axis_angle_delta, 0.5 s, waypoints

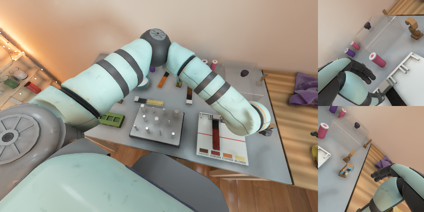R 391 -316 957, 0 0 -100, 100 0 0, 81, tips 13 -10 103, 18 89 104, 3 90 105. L 425 -67 889, 0 0 -100, -97 -24 0, 30, tips 13 -19 104, 18 -61 105, 3 -63 105. Base. Head 28 52. Camera 128 33 1343, 43 29 -86, 47 -88 -7

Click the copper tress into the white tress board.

right position: 0.0 0.0 0.0
left position: 4.3 6.6 5.3; rotation: -0.02 0.01 -1.00 2.6; gripper: 3.3; thumb: -0.1 0.3 0.0; index: 0.0 -0.1 0.0; middle: 0.0 0.1 0.0
